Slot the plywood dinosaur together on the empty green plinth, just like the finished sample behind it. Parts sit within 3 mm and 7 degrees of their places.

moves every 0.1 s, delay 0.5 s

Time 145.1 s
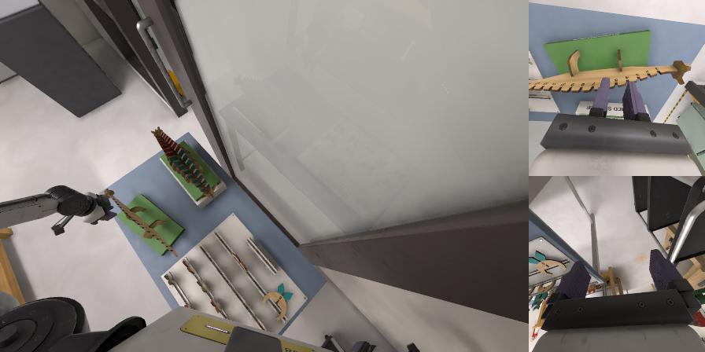C569 R577689168485595472559486421094e564610110 L355686281496600497443500582024e343569243

L538508458498514500500
L538508458498514500500
L538508458498513500500
L539508458498513500500e509532518
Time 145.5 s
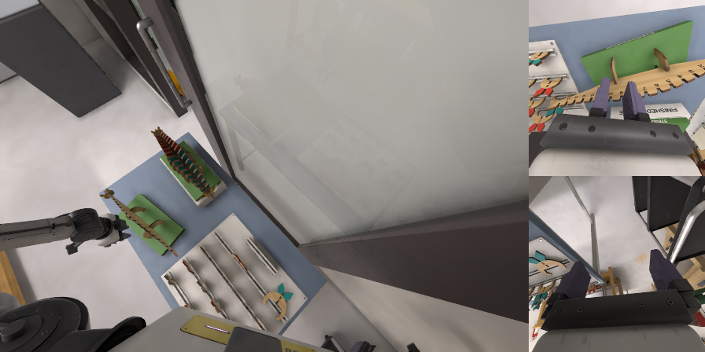C569 R577689168485595472559486421094e564610110 L371689263495600496461502592024e343570243

L539508458498514500500
L538507459498514500500
L538508457497514501500
L538508457498513500500
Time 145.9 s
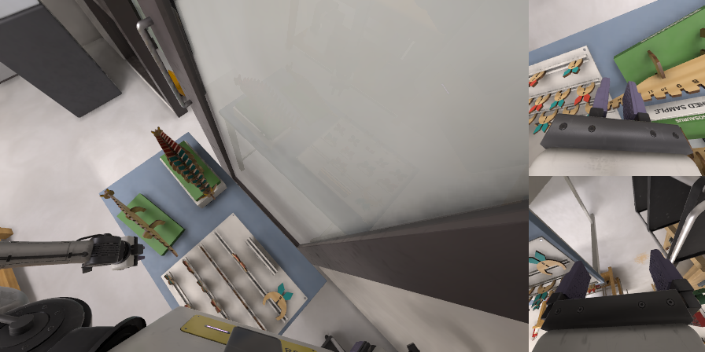C569 R577689168485595472559486421094e564610110 L387692244494600494480504598024e345580247

L539508458498513500500
L538508457498514500500e528555495
L539508458497514500500
L538508457497513500500
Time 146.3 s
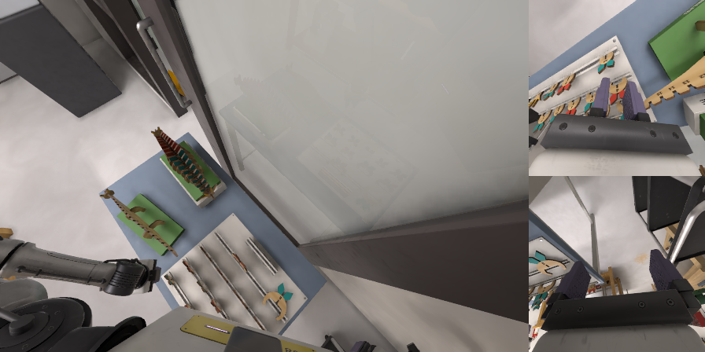C569 R577689168485595472559486421094e564610110 L403695226492599493499507600024e352598254

L538507458498513500500
L538507458498514500500
L539508458497514500500e547546482
L538508458497513499500e549541480
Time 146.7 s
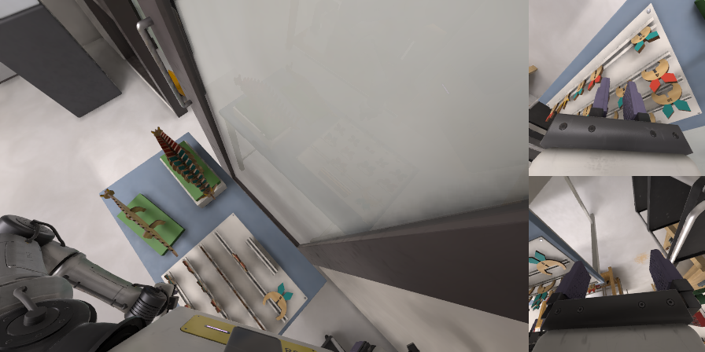C569 R577689168485595472559486421094e564610110 L417698211491599492517509598024e361616254

L538508458497513499500
L538508457497513500500
L539508458497513500500
L539508458497513499500
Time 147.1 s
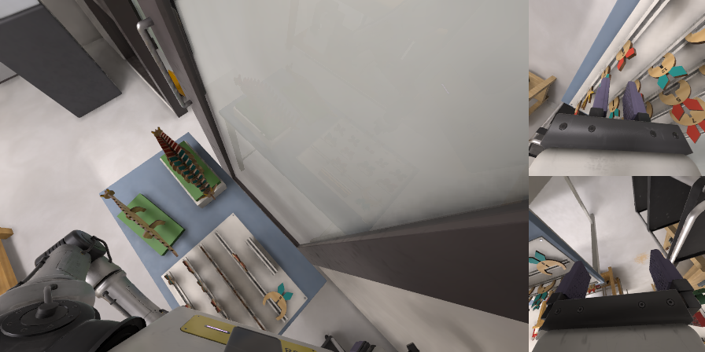C569 R577689168485595472559486421094e564610110 L436702190489599490539513591024e383643246

L537508459497513499500
L533508463497512499500e545512474
L528508469498510500500
L518509481498506500500
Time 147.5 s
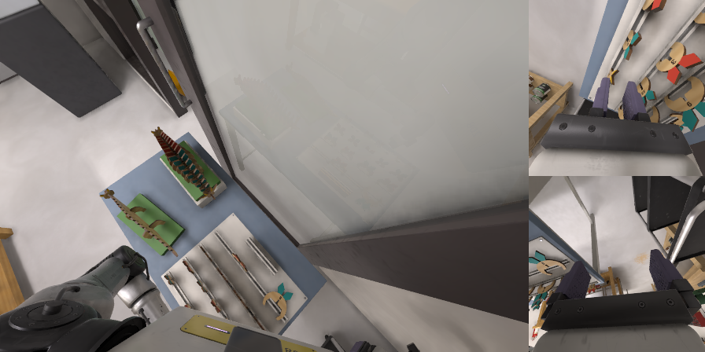C569 R577689168485595472559486421094e564610110 L452706172487599489555516582024e403656234

L508508490499503500500
L502506498
hold
hold
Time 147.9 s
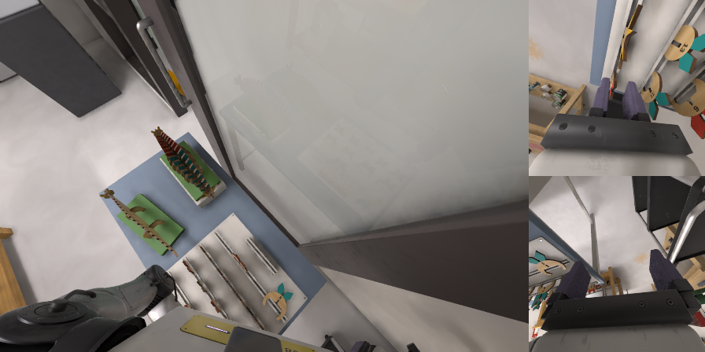C569 R577689168485595472559486421094e564610110 L467709155486598487570519569024e422661222

hold
L499503500
L498508499
L496514498
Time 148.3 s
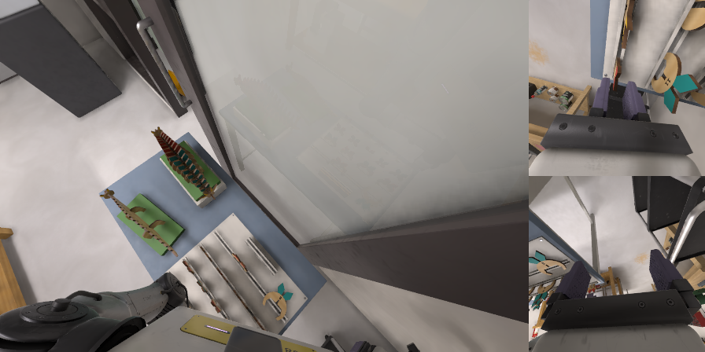C569 R577689168485595472559486421094e564610110 L470712151485598487572520566024e425662220

L496518498499500499500
L497516499
L497511500
hold
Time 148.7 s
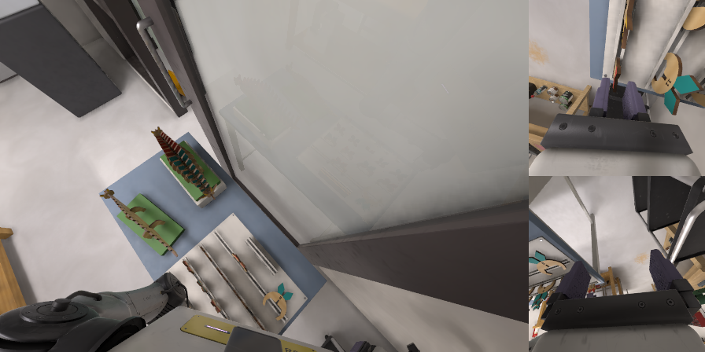C569 R577689168485595472559486421094e564610110 L470714151485598487572520566024e424662220

hold
hold
L500500500500500500476
hold
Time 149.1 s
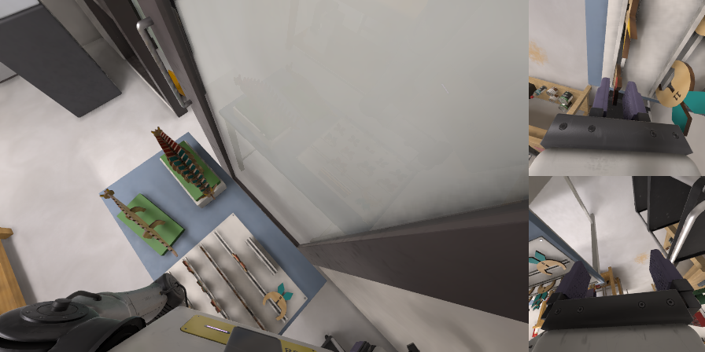C569 R577689168485595472559486421094e564610110 L469720151486598486573519566024e424662219

hold
hold
hold
hold
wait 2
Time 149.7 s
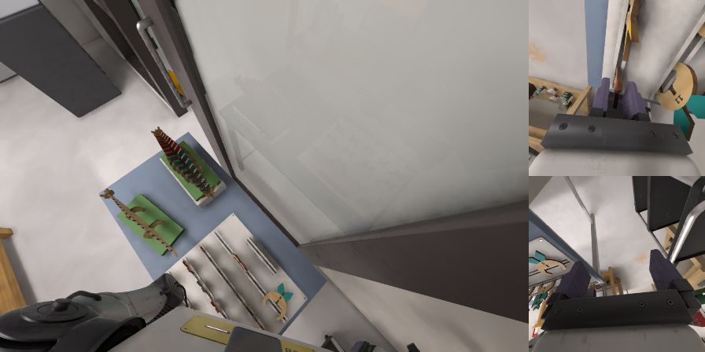C569 R577689168485595472559486421094e564610110 L468720151486598486573519566024e424662219

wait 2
L501494500
L502487501
L501477504
L498469508501499501500e495499508
L488463515501496501500e486498513
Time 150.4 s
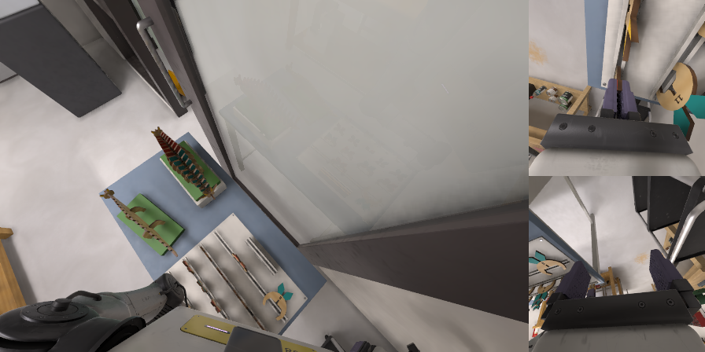C569 R577689168485595472559486421094e564610110 L468720151486598486573519566006e424662219

L478461521502492500500e473495516
L467466528503489501500
L461474531503488501500
L458481533503487501500
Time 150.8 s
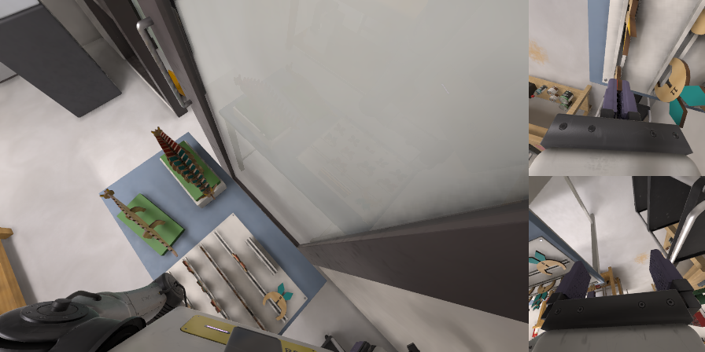C569 R577689168485595472559486421094e564610110 L469715151486598486573520566006e423661220

L456486534503487501500e439473517
L455490534503486501500e436466516
L454492534503486500500e441462520
L456494535503486500500e446458524
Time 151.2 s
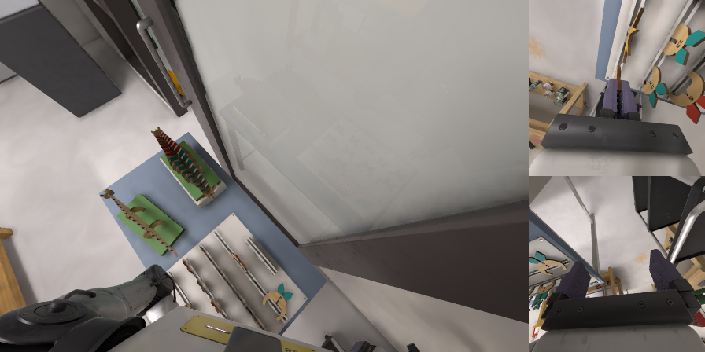C569 R577689168485595472559486421094e564610110 L459698161487598487563518575006e407658229

L456494536503486500500e450452523
L457494537503486501500e451445518
L458494538503486501500e451438508
L459494539502486500500e457435505
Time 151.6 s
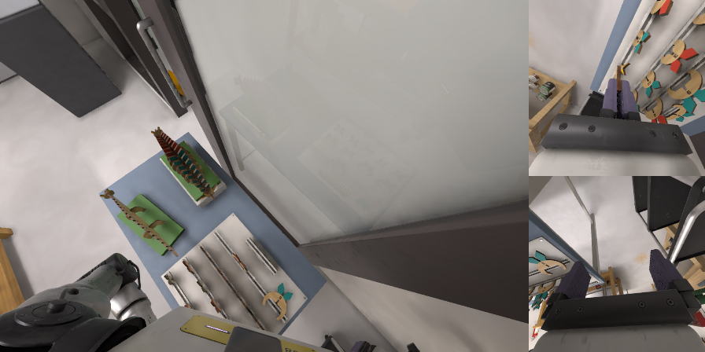C569 R577689168485595472559486421094e564610110 L443693174488599488549516585006e388649235

L460494539502487500500
L462493542503486500500
L462493542503486500500
L462494542503486500500
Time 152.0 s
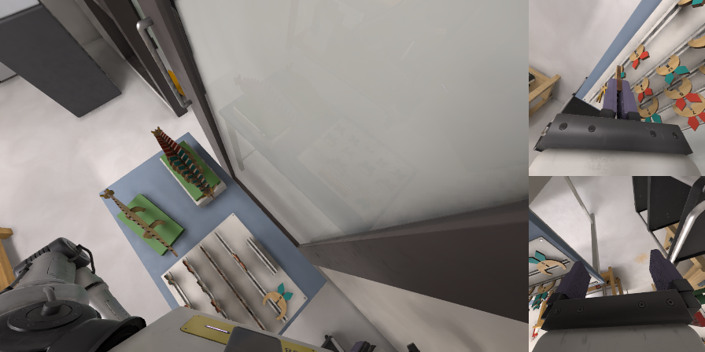C569 R577689168485595473559486421094e564610110 L422689191490599490528512595006e361622245

L463494543502486500500
L464494544502486500500
L465494544502486500500
L466494544502486500500
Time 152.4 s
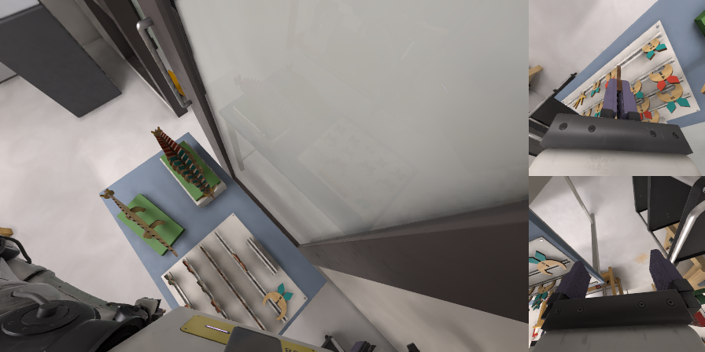C569 R577689168485595473559486421094e564610110 L405687209492599492508509599006e348594247

L467493545502486499500
L467493546502486499500
L467494546502486500500
L467494546502486500500
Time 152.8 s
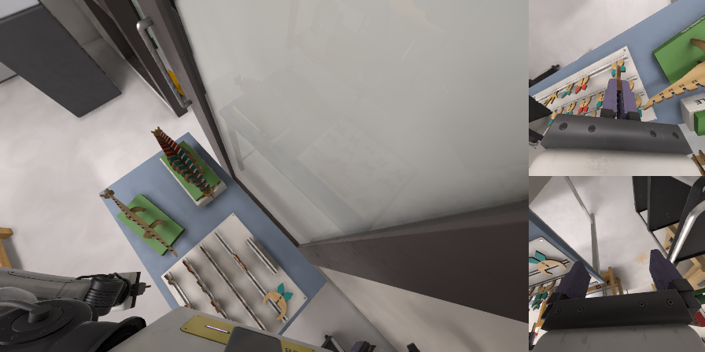C569 R577689168485595473559486421094e564610110 L392684225493600493490506599006e344577244

L467494546502486500500
L467494546502486500500
L468494546502486499500e500500500
L467495546502485499500e500505502
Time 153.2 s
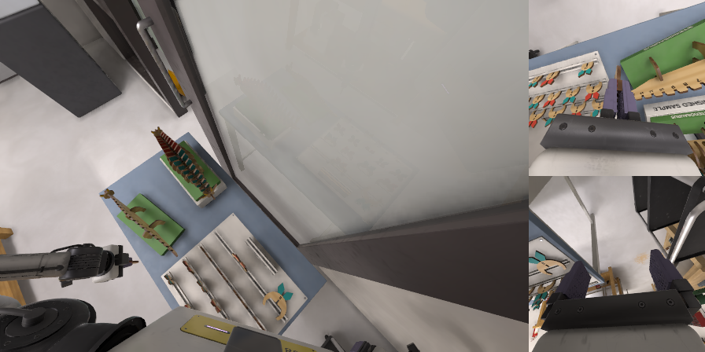C569 R577689168485595472559486421094e564610110 L376681247496600495467503594006e343561240

L467495546501485499500e500509504
L468496545501486499500
L467497545501486500500
L467499546501486500500
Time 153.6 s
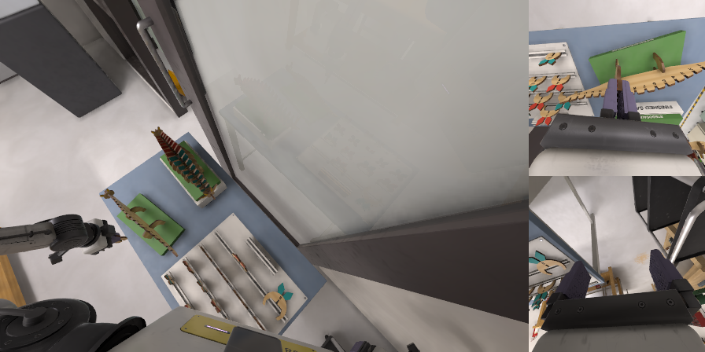C569 R577689168485595472559486421094e564610110 L362679266497600497449501586006e343559240

L469501545502486499500
L476511534502489499500
L485520521501493500500
L494522509
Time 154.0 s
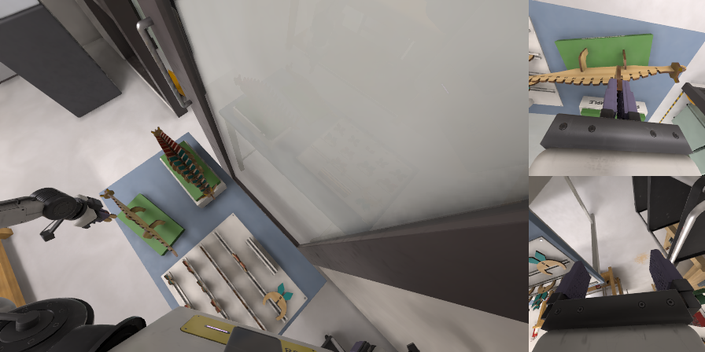C569 R577689168485595472559486421094e564610110 L348677286499600498432500573006e343564242

L498517502
L499509499
hold
hold
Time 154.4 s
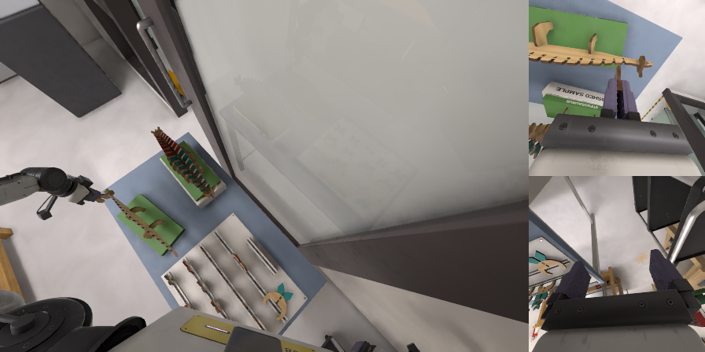C569 R577689168485595473559486421094e564610110 L337678302501600500421500561006e345571247

L499508499499500500508
L499515499
L501516499
L500512499
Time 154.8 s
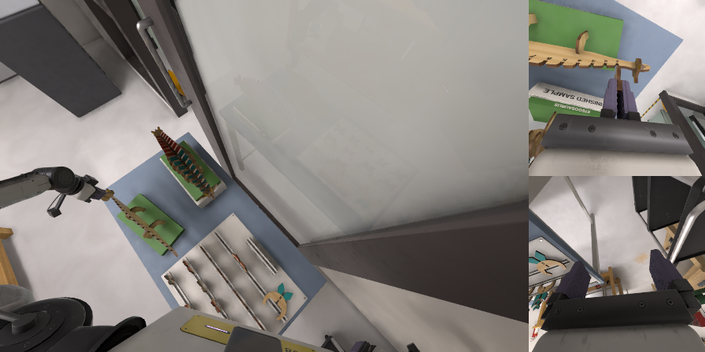C569 R577689168485595472559486421094e564610110 L336685304500600500419500559006e346578251

L499511499
L500511500
L501511500
L500511500
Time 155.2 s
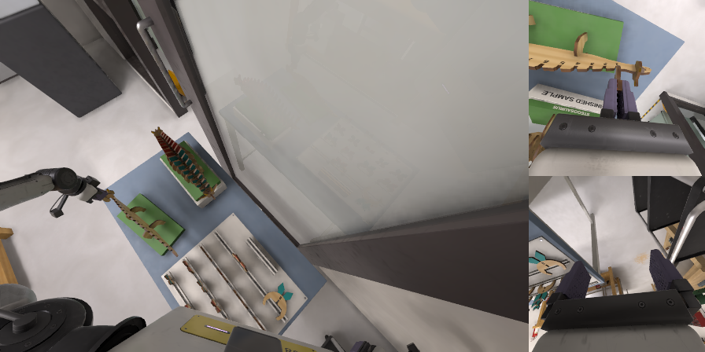C569 R577689168485595472559486421094e564610110 L336688304500600499419501559006e347580252

L500511500
L500509500
L500507500
L500506500
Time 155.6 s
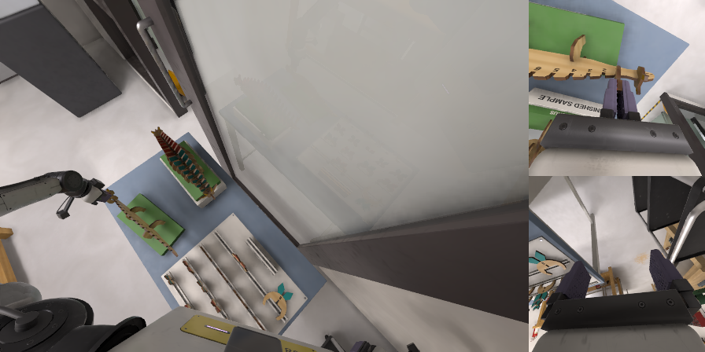C569 R577689168485595472559486421094e564610110 L336693304500600499419501559006e348584254

L500504500
hold
hold
L500500500500500500512
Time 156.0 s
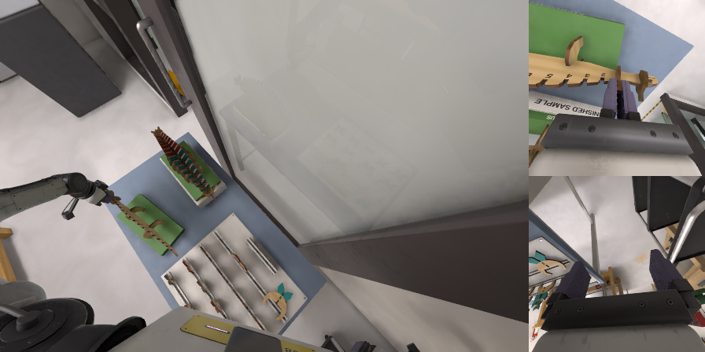C569 R577689168485595472559486421094e564610110 L336698304500600499419501559006e349588255

hold
hold
hold
hold
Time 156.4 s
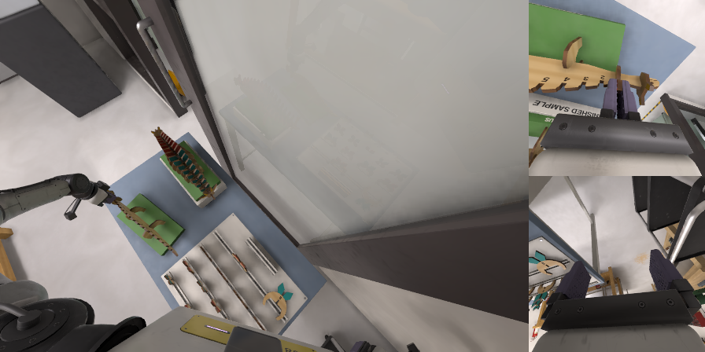C569 R577689168485595472559486421094e564610110 L336700304500600499419500559006e350589255

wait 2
L500495500
L500488500
L500476500
L503467497500502500500
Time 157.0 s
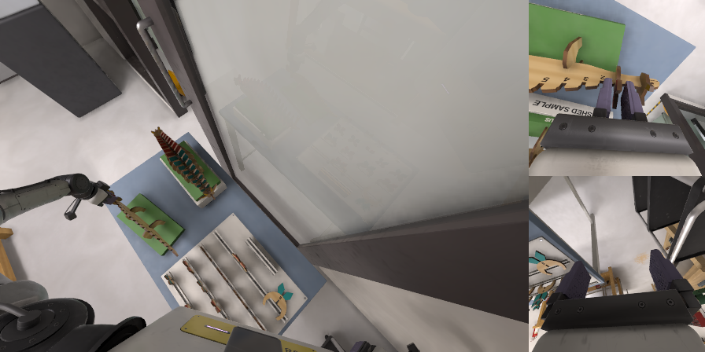C569 R577689168485595472559486421094e564610110 L335700304500600499419500559018e350589255

L512464487499507501500
L523469475499512501500
L531483466499516501500
L534497462498519500506
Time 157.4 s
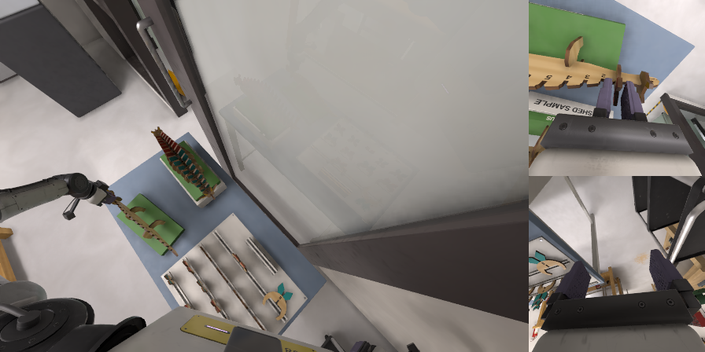C569 R577689168485595472559486421094e564610110 L336697304500600499419500559018e349587255

L536506461497519500500
L535510461498519501500
L534511461498519501500
L534511461497519500500
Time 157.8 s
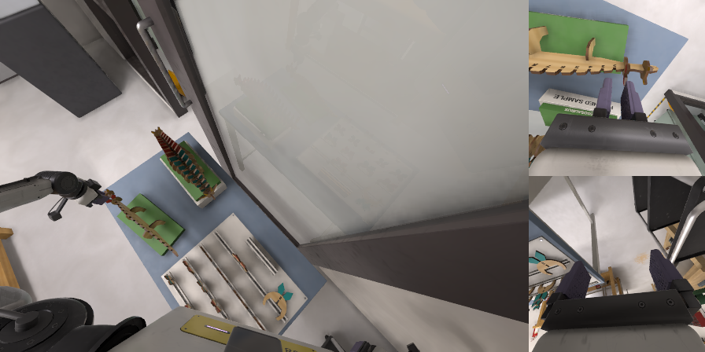C569 R577689168485595472559486421094e564610110 L342682297498600499427499568018e344570246

L535511462498519500500
L535511461498519500500
L534511461497519500500
L534511462497519501500
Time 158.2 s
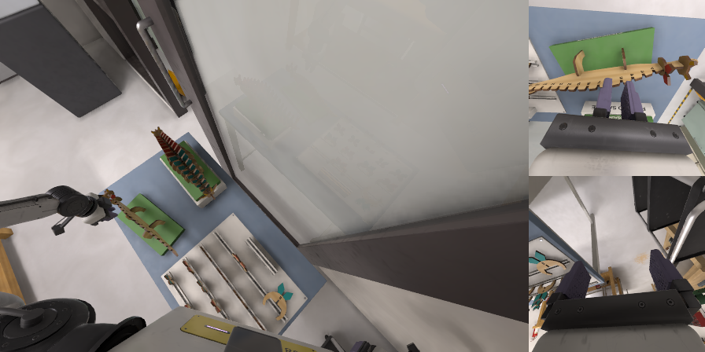C569 R577689168485595472559486421094e564610110 L355684282496600497446501584018e344567245

L534511462497519501500
L534511461497518500500
L534511461497518500500
L534511462497519500500
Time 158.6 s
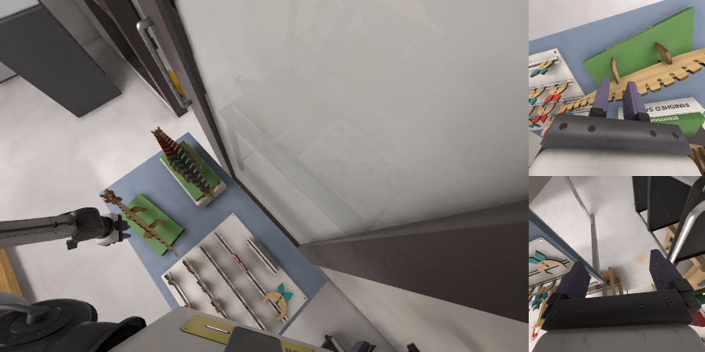C569 R577689168485595472559486421094e564610110 L371689263495600495474504597024e344571245

L535511462497519499500e509535506
L534511462497519499500
L534511462497519500500
L534511460496518500500
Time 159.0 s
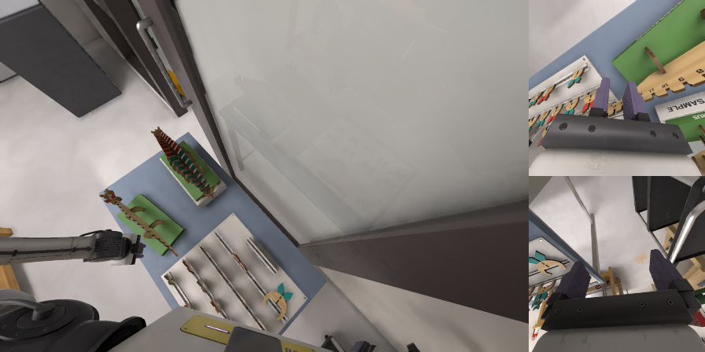C569 R577689168485595472559486421094e564610110 L384693249492599492498507600024e345578246

L535511461496518500500
L534512462496519499500
L534512461496519499500
L533512462496518499500e528546496
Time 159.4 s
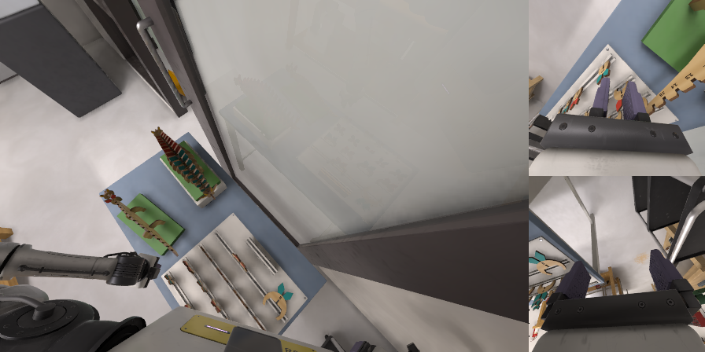C569 R577689168485595472559486421094e564610110 L400699231490599491529512595024e350597249

L530511466497516499500
L525511472497513500500
L516510481498509500500
L508509492
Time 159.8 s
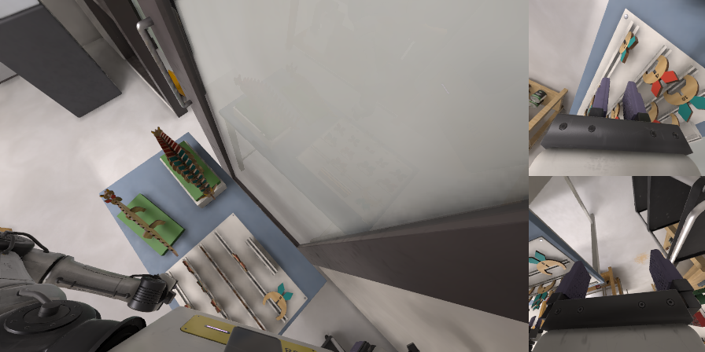C569 R577689168485595472559486421094e564610110 L412703216488599489551516584024e356612248

L502505498499501500500
hold
L500501500500500500500
hold
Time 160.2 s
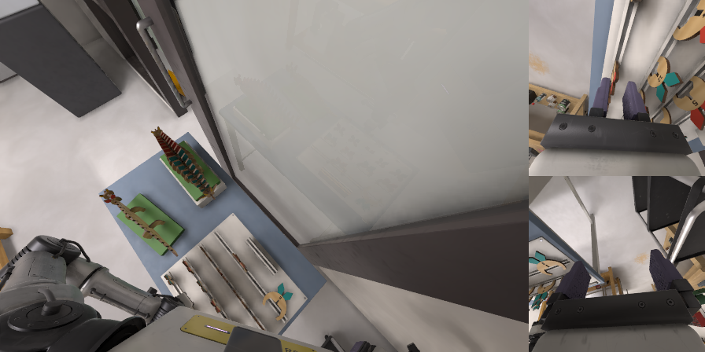C569 R577689168485595472559486421094e564610110 L426708200486598487571520568024e369631244

hold
L499503500
L498508499
L497514498
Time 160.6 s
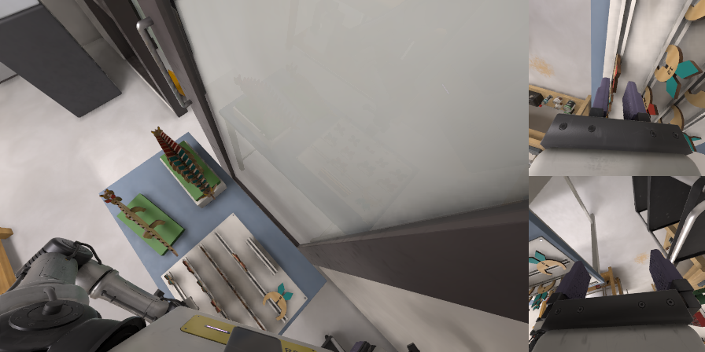C569 R577689168485595472559486421094e564610110 L427710199485598486572520566024e370632244

L496519497
L497517498500500499500
L498511499
L499505500
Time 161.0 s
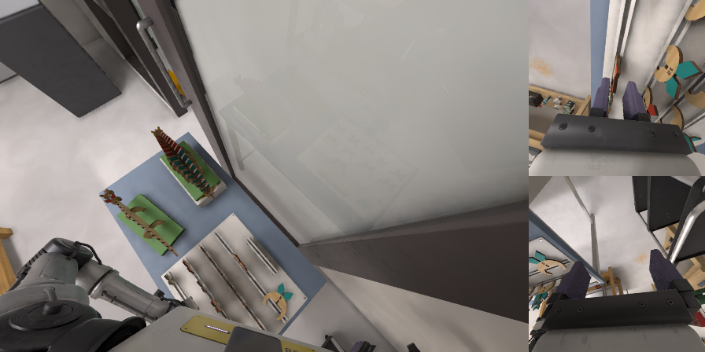C569 R577689168485595472559486421094e564610110 L427711199486598487572520566024e370633244

hold
L500500500
L500500500500500500476
hold
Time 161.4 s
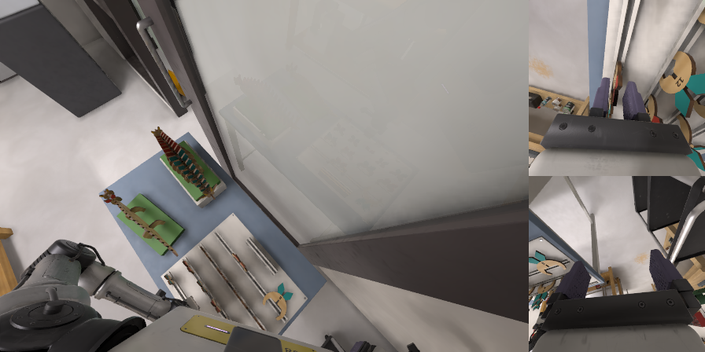C569 R577689168485595472559486421094e564610110 L425718198486598487573519566024e371634243

hold
hold
hold
hold
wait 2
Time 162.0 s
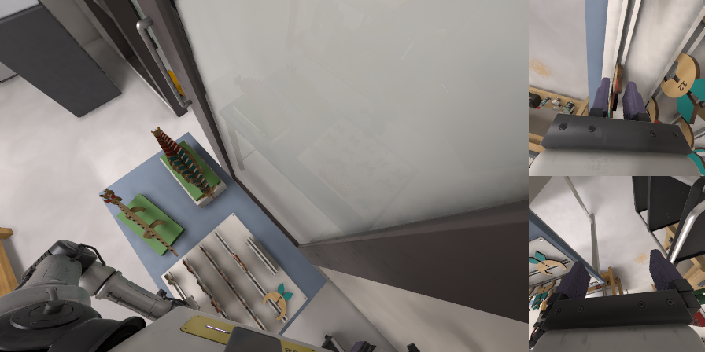C569 R577689168485595472559486421094e564610110 L425719198486598487573519566024e371634243

hold
hold
L500494501
L501488502
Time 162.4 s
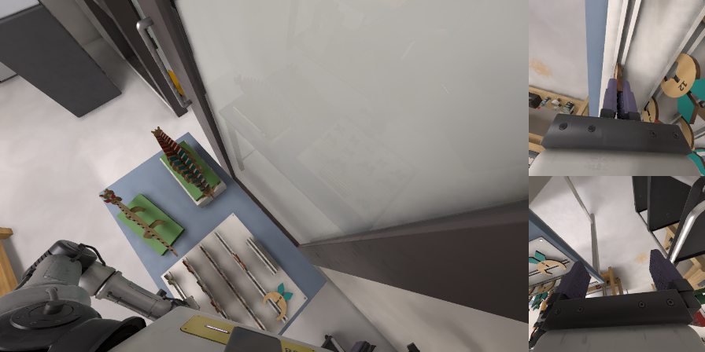C569 R577689168485595472559486421094e564610110 L425719198486598487573519566006e371634243

L500479505501499500500
L497472510501497500500
L488468520502492501500
L480467529503487501500
L474470534503484501500
L471474536503482501500
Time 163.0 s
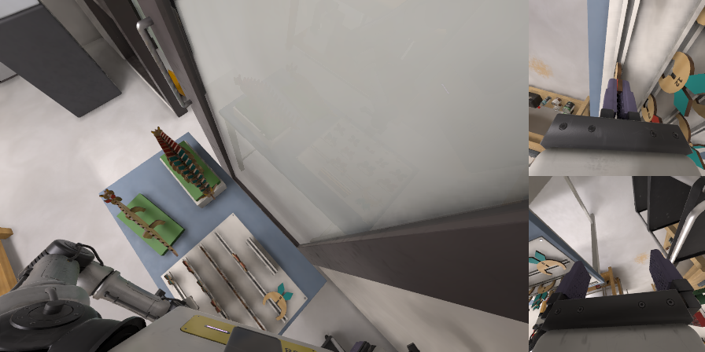C569 R577689168485595472559486421094e564610110 L426714199486598487572519567006e369632243

L469478537504482500500
L468481536504482500500
L469483536503482501500
L469485536503481501500
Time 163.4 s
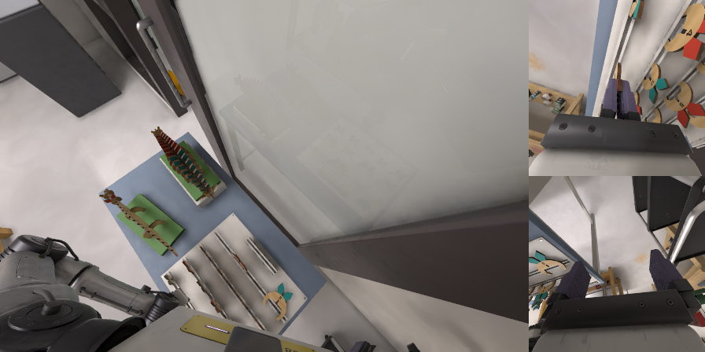C569 R577689168485595473559486421094e564610110 L418700210487598488560517578006e359617246

L469486536503482500500
L468486536503482500500
L468487536503482500500
L468487536504482500500
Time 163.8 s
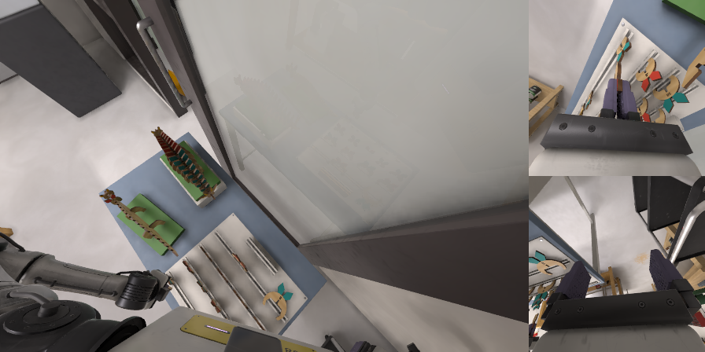C569 R577689168485595473559486421094e564610110 L407693223489599490540514591006e350600248

L468487535503482500500
L468487536503482500500
L468488536503481500500
L469488536503481500500
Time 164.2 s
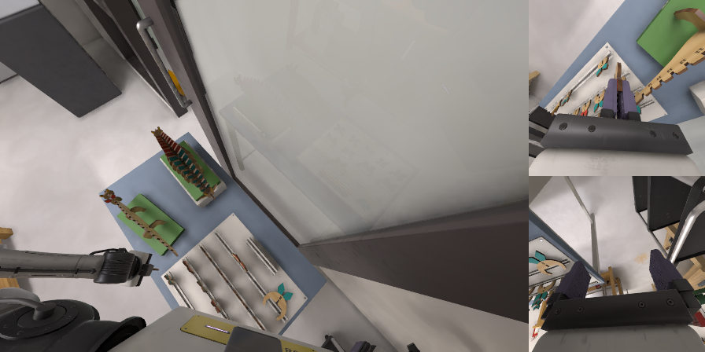C569 R577689168485595473559486421094e564610110 L392686241492599492510509599006e344577246

L469488535502482500500e499486491
L468488536502482499500
L468488536503482499500
L468489535502482500500
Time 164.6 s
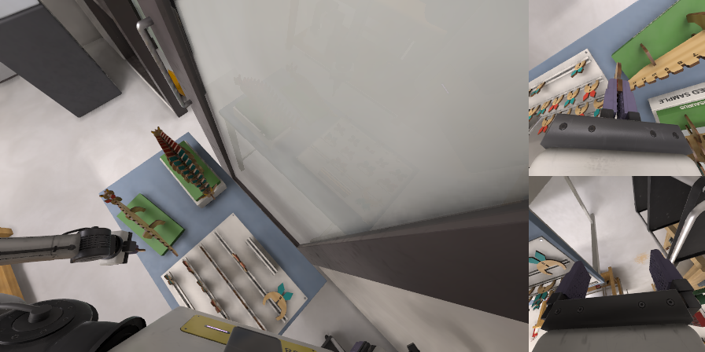C569 R577689168485595472559486421094e564610110 L380681254494600494487505599006e343566243

L469490535502482500500
L469490536502481499500
L468491536502481499500
L468493535502482499500
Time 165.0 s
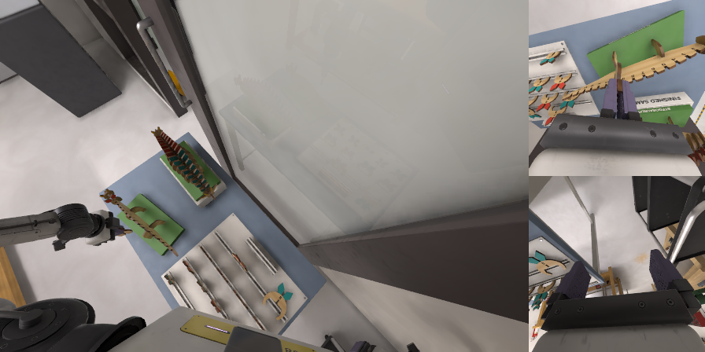C569 R577689168485595472559486421094e564610110 L365676272496600496458502591006e343559240

L469498535502482499500
L471504533502483499500
L481518522501489499500
L492529509500495500500
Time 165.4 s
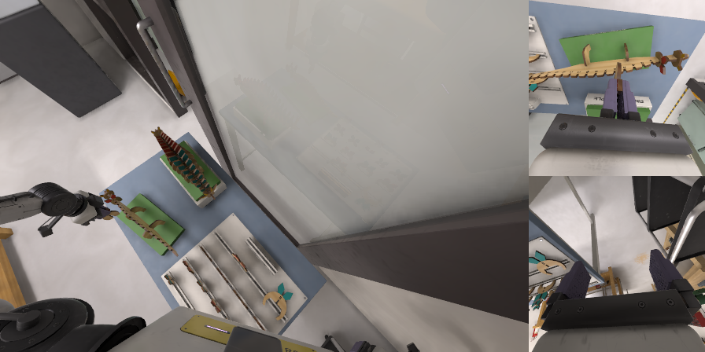C569 R577689168485595472559486421094e564610110 L352671287498600498435500576006e343559240

L499528501
L500518499
L500508499
hold
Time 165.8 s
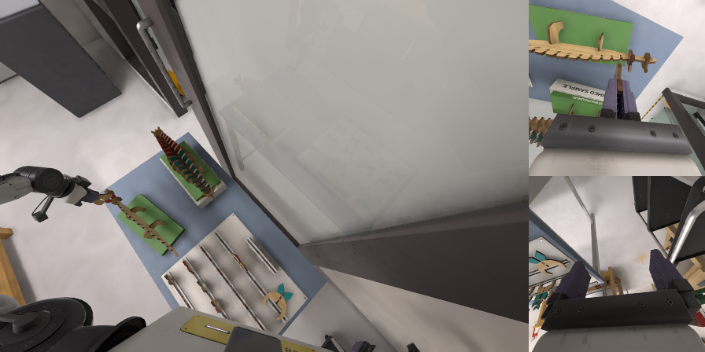C569 R577689168485595473559486421094e564610110 L341673300501600500419500559006e344567245

hold
L499500500
hold
L500501500500500500508
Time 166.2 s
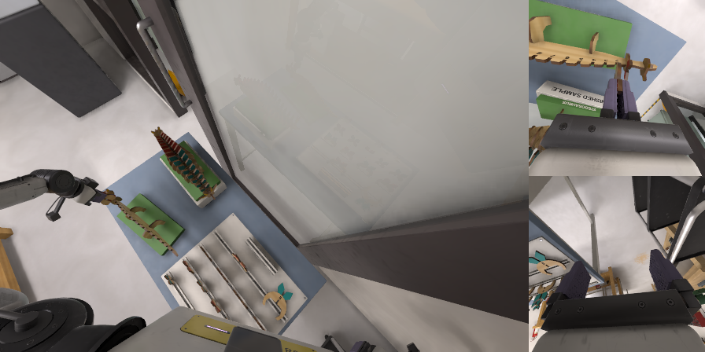C569 R577689168485595472559486421094e564610110 L340682300500600500419500558006e345573248

L500507500
L500513500
L500515500
L500513500
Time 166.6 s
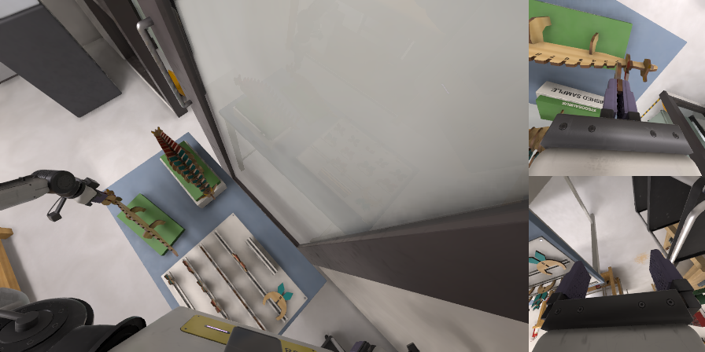C569 R577689168485595472559486421094e564610110 L340682300500600500419500558006e345573248

L500512500
L501513500
L500513500
L500513500
